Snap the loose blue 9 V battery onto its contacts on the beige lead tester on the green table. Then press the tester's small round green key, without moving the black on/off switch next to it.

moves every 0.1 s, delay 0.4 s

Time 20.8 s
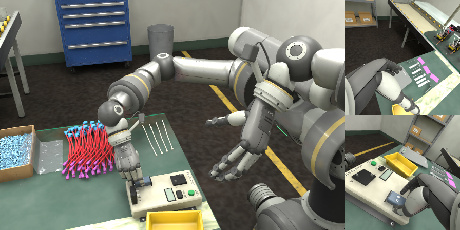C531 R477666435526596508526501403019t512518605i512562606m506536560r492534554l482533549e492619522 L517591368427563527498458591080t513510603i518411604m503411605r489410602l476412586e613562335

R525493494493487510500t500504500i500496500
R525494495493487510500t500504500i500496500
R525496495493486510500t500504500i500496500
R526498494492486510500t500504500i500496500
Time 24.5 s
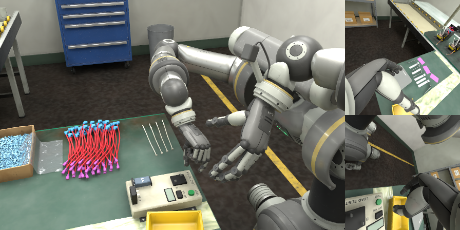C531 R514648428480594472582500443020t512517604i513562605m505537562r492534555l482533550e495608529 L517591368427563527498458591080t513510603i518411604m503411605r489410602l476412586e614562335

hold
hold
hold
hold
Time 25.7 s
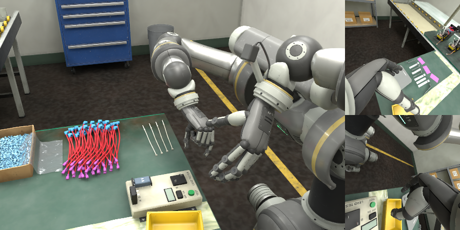C531 R515638430480594472582500443028t512511604i513567606m505537562r492534555l482533550e497603531 L517591368427563527498458591080t513510603i518411604m503411605r489410602l476412586e614562335

done
